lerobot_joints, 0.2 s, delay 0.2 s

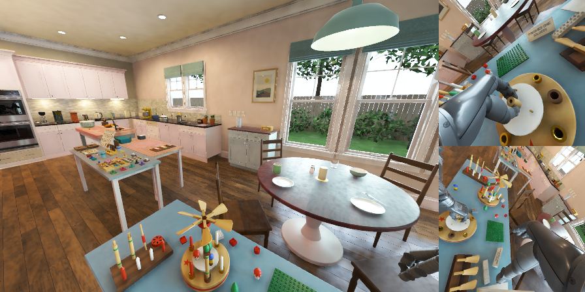R joints 4 71 35 123 97 -95 -5, 317 -379 426, 0 0 -100, 82 57 0, 96, tips 15 -12 123, 21 106 124, 4 106 125, -13 107 122, -28 104 102. L joints 46 8 -95 107 9 -84 78, 301 -107 91, 0 0 -100, -92 39 0, 14, tips 15 -31 124, 24 -60 126, 6 -60 125, -10 -42 56, -22 -42 51. Torso joints 372. Base. Head 7 16. Camera 84 8 771, 95 12 -28, 12 -99 0
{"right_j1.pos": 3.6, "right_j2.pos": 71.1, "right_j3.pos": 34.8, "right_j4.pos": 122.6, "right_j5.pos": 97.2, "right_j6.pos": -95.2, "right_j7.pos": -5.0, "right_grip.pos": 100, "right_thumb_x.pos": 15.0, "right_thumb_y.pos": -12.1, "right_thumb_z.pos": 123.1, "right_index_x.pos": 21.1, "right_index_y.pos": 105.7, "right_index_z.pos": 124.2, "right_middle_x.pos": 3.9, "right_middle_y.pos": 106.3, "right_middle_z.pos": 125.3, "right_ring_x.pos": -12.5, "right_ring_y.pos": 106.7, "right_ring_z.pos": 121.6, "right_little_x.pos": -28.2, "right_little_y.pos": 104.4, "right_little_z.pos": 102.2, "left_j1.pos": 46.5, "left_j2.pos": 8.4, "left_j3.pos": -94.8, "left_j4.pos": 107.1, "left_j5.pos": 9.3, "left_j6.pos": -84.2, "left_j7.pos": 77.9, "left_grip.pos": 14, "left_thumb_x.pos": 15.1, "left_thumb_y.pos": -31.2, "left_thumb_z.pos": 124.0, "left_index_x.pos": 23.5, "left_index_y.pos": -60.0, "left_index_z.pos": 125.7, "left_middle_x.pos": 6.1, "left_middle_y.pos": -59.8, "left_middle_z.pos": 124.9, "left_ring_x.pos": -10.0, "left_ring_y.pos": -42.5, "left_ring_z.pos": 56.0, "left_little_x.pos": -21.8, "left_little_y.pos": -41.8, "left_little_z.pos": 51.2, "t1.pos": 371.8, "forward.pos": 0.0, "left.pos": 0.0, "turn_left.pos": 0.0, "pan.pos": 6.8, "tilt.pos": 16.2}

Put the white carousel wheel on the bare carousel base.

{"right_j1.pos": 3.6, "right_j2.pos": 71.1, "right_j3.pos": 34.7, "right_j4.pos": 122.6, "right_j5.pos": 97.2, "right_j6.pos": -95.2, "right_j7.pos": -5.0, "right_grip.pos": 100, "right_thumb_x.pos": 14.9, "right_thumb_y.pos": -12.0, "right_thumb_z.pos": 123.1, "right_index_x.pos": 21.1, "right_index_y.pos": 105.6, "right_index_z.pos": 124.3, "right_middle_x.pos": 3.9, "right_middle_y.pos": 106.3, "right_middle_z.pos": 125.3, "right_ring_x.pos": -12.6, "right_ring_y.pos": 106.7, "right_ring_z.pos": 121.6, "right_little_x.pos": -28.2, "right_little_y.pos": 104.3, "right_little_z.pos": 102.2, "left_j1.pos": 44.3, "left_j2.pos": 8.7, "left_j3.pos": -94.9, "left_j4.pos": 107.2, "left_j5.pos": 5.0, "left_j6.pos": -84.4, "left_j7.pos": 81.9, "left_grip.pos": 0, "left_thumb_x.pos": 16.5, "left_thumb_y.pos": -41.5, "left_thumb_z.pos": 121.2, "left_index_x.pos": 22.2, "left_index_y.pos": -53.1, "left_index_z.pos": 123.6, "left_middle_x.pos": 6.2, "left_middle_y.pos": -55.8, "left_middle_z.pos": 123.1, "left_ring_x.pos": -10.1, "left_ring_y.pos": -42.7, "left_ring_z.pos": 55.7, "left_little_x.pos": -21.2, "left_little_y.pos": -41.0, "left_little_z.pos": 51.8, "t1.pos": 371.8, "forward.pos": 0.0, "left.pos": 0.1, "turn_left.pos": 0.0, "pan.pos": 6.8, "tilt.pos": 16.2}
